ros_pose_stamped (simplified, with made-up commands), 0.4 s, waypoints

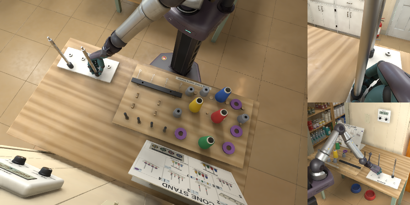R 598 -158 45, 46 20 -87, 39 -92 0, 18, tips 11 31 124, 22 63 126, 4 64 126, -13 56 122, -27 59 110. Base. Camera 764 361 871, -27 -20 -94, -65 76 2
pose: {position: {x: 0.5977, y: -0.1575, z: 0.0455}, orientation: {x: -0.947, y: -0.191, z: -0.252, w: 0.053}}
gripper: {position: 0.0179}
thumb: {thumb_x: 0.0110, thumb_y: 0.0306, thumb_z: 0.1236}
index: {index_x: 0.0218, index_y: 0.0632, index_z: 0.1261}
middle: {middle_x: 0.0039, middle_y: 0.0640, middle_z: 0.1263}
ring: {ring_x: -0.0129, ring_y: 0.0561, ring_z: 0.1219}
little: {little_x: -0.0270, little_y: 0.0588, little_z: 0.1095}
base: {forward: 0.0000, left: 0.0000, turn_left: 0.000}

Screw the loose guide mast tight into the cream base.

pose: {position: {x: 0.5973, y: -0.1577, z: 0.0450}, orientation: {x: -0.965, y: -0.033, z: -0.260, w: 0.009}}
gripper: {position: 0.0020}
thumb: {thumb_x: 0.0221, thumb_y: 0.0529, thumb_z: 0.1154}
index: {index_x: 0.0202, index_y: 0.0479, index_z: 0.1209}
middle: {middle_x: 0.0041, middle_y: 0.0552, middle_z: 0.1221}
little: {little_x: -0.0270, little_y: 0.0587, little_z: 0.1096}
base: {forward: -0.0001, left: 0.0001, turn_left: 0.000}
